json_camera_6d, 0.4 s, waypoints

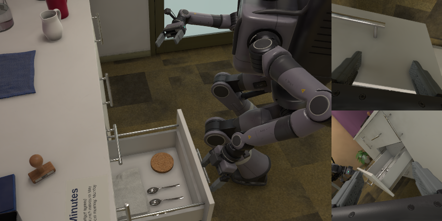R 6 -318 1500, -40 72 -57, -81 2 58, 94. L 153 238 1169, -48 67 57, 22 72 -66, 93. Camera 1181, 0 -69 -73
{"right": {"position": [0.006, -0.318, 1.500], "rotation": [-0.431, -0.694, -0.576, -0.811, 0.018, 0.584], "gripper": 0.094}, "left": {"position": [0.153, 0.238, 1.169], "rotation": [0.850, 0.191, 0.491, 0.220, 0.718, -0.660], "gripper": 0.093}}

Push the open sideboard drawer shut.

{"right": {"position": [0.006, -0.318, 1.500], "rotation": [-0.432, -0.694, -0.577, -0.811, 0.019, 0.585], "gripper": 0.094}, "left": {"position": [0.107, 0.246, 1.162], "rotation": [0.835, 0.219, 0.505, 0.211, 0.721, -0.660], "gripper": 0.094}}
